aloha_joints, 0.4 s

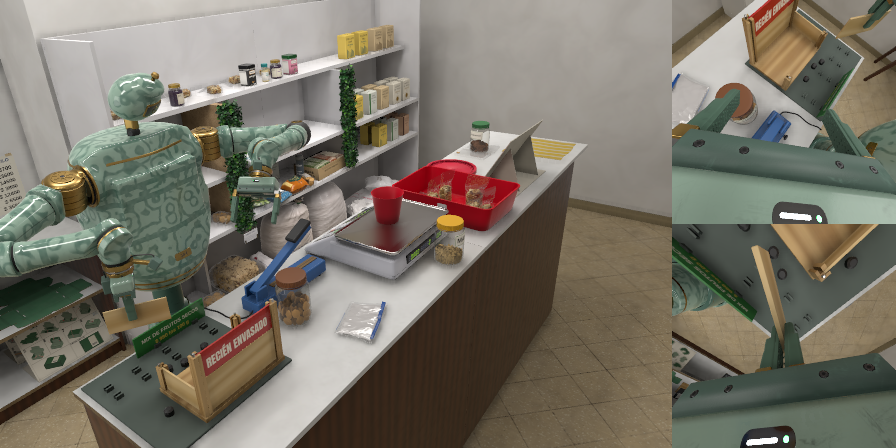R joints 76 70 -77 126 121 -112 33, 349 -306 202, 1 0 -100, 86 -52 1, 4. L joints 88 57 -81 132 100 -62 31, 388 90 307, 31 -62 -72, -90 -45 0, 110. Torso joints 529. Base. Camera 1422 -816 942, -56 70 -44, 79 61 -5
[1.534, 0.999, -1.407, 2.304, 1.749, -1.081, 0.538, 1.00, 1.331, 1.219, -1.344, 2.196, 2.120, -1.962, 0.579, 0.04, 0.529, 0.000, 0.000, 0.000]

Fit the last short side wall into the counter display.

[1.534, 1.000, -1.407, 2.305, 1.749, -1.080, 0.537, 1.00, 1.471, 1.001, -1.415, 2.091, 2.204, -2.026, 1.038, 0.00, 0.529, 0.000, 0.000, 0.000]
